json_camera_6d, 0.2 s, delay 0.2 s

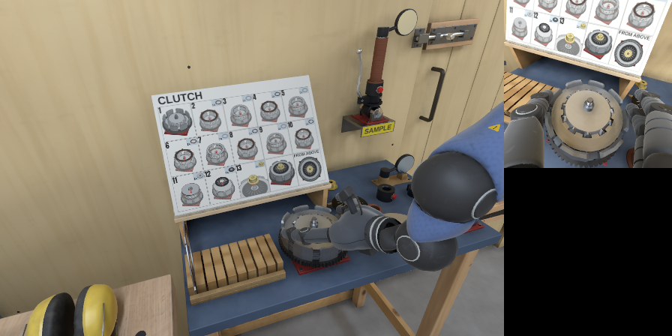R 147 119 645, -39 4 92, 85 -37 38, 140, tips 0 -75 183, 15 92 177, -15 84 181. Base. Camera 535, -6 -87 -50
{"arm": {"position": [0.147, 0.119, 0.645], "rotation": [-0.354, -0.929, -0.107, 0.851, -0.367, 0.376], "gripper": 0.140, "thumb": [0.000, -0.075, 0.183], "index": [0.015, 0.092, 0.177], "middle": [-0.015, 0.084, 0.181]}, "base": [0.000, 0.000, 0.000]}

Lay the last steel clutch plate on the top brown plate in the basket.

{"arm": {"position": [0.147, 0.120, 0.645], "rotation": [-0.355, -0.929, -0.107, 0.851, -0.368, 0.375], "gripper": 0.147, "thumb": [0.000, -0.078, 0.182], "index": [0.015, 0.095, 0.176], "middle": [-0.015, 0.086, 0.180]}, "base": [0.000, 0.000, 0.000]}
